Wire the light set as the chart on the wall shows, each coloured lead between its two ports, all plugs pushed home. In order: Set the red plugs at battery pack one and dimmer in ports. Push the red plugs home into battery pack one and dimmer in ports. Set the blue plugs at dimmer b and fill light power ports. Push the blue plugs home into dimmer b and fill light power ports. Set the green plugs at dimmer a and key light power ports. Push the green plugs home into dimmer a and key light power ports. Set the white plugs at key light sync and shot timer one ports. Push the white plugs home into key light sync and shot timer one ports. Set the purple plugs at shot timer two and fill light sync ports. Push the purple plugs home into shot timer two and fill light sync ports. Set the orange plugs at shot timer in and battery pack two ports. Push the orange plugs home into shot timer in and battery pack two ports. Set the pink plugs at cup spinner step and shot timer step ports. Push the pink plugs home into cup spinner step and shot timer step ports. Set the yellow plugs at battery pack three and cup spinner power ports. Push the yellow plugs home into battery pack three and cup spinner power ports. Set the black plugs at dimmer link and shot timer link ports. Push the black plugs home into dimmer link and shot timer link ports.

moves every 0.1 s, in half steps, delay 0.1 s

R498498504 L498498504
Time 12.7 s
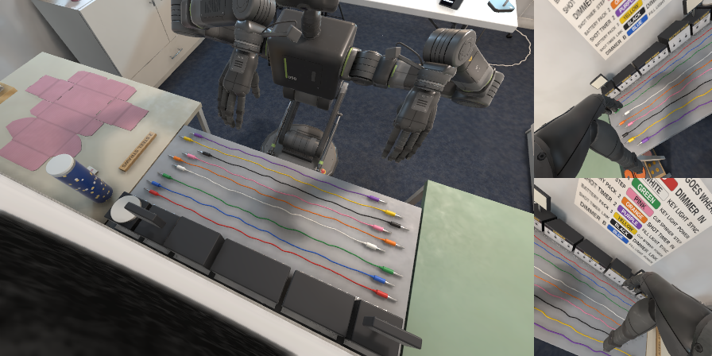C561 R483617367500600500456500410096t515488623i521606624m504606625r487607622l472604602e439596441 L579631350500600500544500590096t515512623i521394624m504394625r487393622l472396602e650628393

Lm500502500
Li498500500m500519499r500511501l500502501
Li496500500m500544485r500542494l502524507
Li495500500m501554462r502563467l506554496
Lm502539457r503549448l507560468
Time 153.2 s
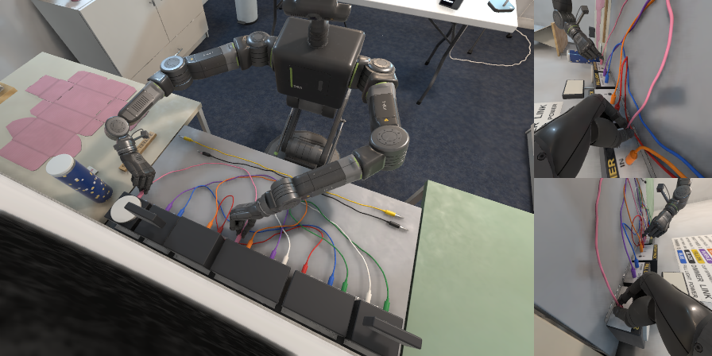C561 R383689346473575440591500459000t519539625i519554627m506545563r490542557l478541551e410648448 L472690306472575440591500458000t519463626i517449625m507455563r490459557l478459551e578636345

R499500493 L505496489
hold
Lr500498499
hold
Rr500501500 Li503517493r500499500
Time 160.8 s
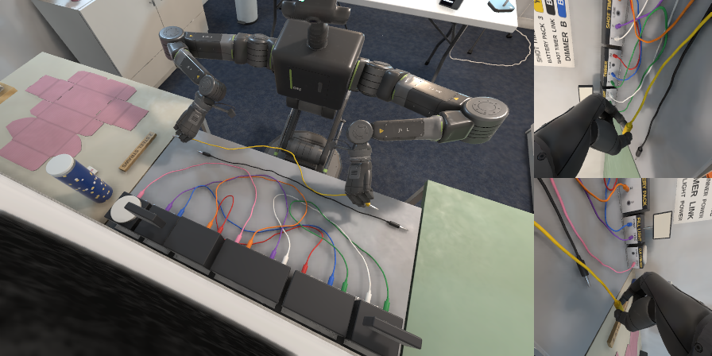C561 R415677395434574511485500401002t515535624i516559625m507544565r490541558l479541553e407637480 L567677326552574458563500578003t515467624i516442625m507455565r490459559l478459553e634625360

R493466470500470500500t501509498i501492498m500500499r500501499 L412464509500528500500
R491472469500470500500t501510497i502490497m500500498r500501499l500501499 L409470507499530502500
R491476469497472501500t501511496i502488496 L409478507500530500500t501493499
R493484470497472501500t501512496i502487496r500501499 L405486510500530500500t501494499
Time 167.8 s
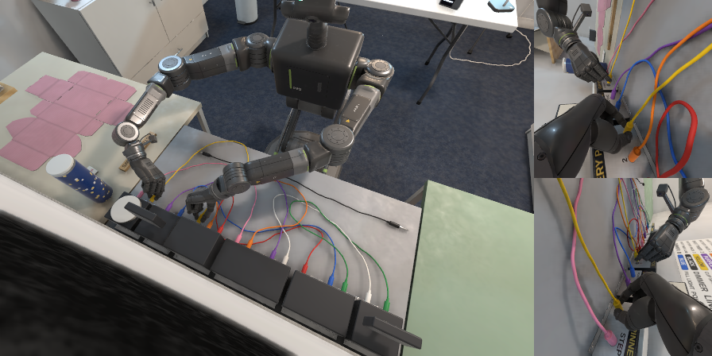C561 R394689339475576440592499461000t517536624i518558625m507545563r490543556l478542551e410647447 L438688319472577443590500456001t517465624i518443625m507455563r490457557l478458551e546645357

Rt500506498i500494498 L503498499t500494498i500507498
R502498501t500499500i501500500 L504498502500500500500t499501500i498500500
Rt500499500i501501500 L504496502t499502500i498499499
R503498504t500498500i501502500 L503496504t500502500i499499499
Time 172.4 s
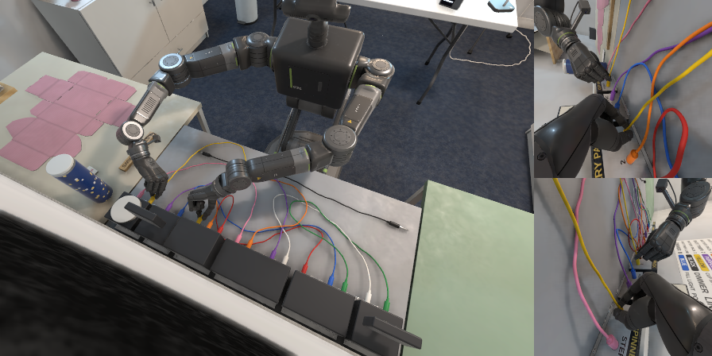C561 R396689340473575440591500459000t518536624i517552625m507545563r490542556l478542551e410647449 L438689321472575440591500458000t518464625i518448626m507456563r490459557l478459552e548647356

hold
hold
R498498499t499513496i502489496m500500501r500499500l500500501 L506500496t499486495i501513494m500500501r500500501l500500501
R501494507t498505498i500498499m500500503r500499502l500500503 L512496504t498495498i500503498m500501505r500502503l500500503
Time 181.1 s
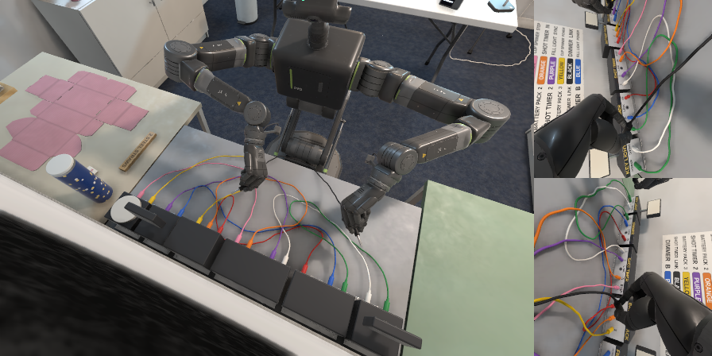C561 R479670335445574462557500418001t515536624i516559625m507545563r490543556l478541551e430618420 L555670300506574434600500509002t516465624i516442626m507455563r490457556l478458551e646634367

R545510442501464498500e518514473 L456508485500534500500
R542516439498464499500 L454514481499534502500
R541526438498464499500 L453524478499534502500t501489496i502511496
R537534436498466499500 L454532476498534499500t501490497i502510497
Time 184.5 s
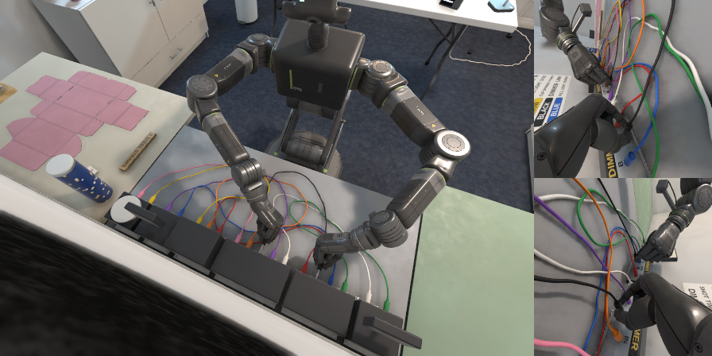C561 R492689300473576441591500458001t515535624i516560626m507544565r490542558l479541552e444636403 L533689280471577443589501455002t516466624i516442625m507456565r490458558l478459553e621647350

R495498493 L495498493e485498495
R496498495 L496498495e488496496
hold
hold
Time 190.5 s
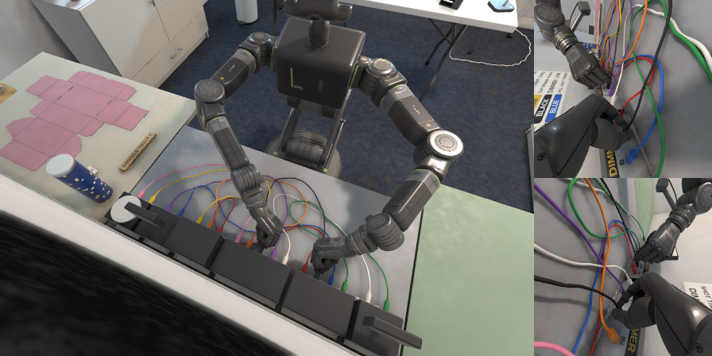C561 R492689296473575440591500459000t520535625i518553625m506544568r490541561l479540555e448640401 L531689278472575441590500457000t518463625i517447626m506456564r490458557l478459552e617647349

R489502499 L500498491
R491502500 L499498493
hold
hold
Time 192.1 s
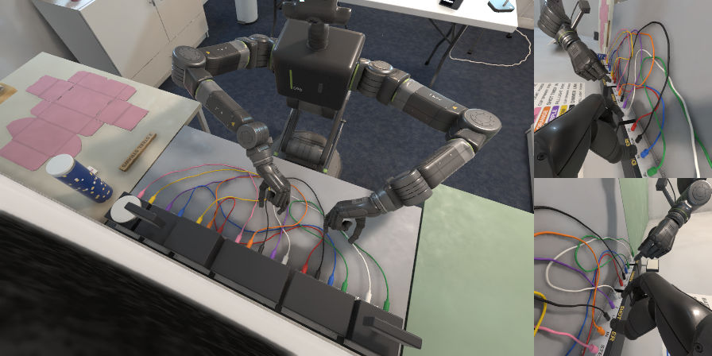C561 R498668323472574439591500458034t515513625i515580625m506543573r490540565l478539558e435615417 L547668301472574439591500459038t515489625i515417625m506456575r490459565l478461559e645637365

R515462559r500500501l501500501e487472529 L534462549
R510470550e494478521 L528470541
R508478538 L520478531
R504480527 L513480522
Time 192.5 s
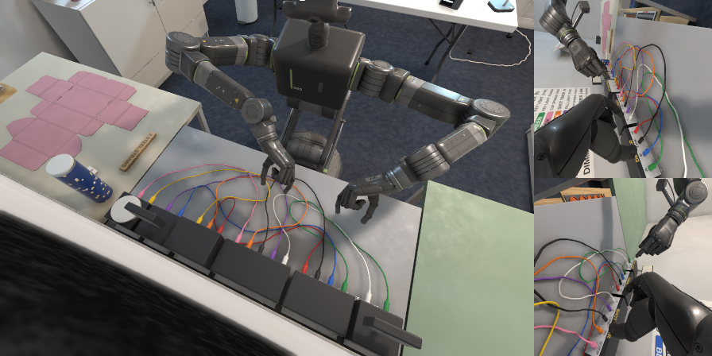C561 R501661335472574439591500458038t515510624i515583625m506543574r490540566l479539560e432610423 L554661311472574439591500459038t515489625i515417625m506456575r490459566l478461559e651637372

R503490515 L506488514
hold
hold
hold
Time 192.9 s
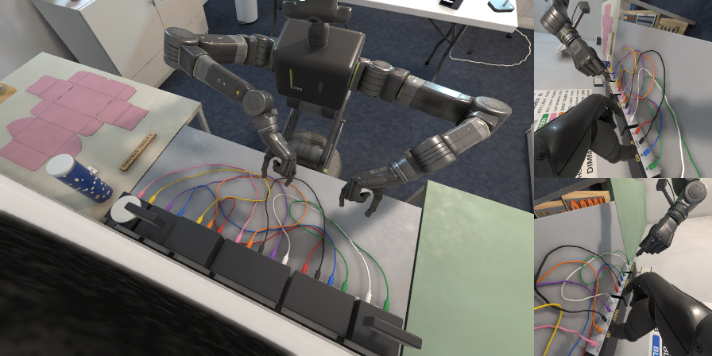C561 R502659338472574439591500459038t515510624i515583625m506543574r490540566l479539560e432609424 L556659313472574439591500459038t515489625i515417625m506456575r490459566l478461559e652637373

hold
hold
hold
hold
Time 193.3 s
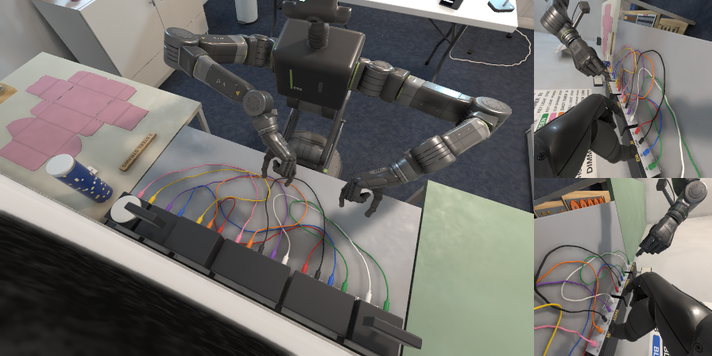C561 R502659338472574439591500458038t515510624i515583625m506543574r490540566l479539560e432609424 L556659313472574439591500458038t515489625i515417625m506456575r490459566l478461559e652637373

hold
hold
hold
hold
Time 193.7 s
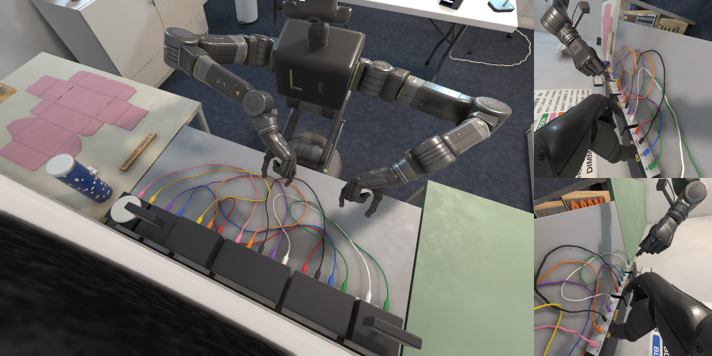C561 R502659338472574439591500459038t515510624i515583625m506543574r490540566l479539560e432609424 L556659313472574439591500458038t515489625i515417625m506456575r490459566l478461559e652637373

done
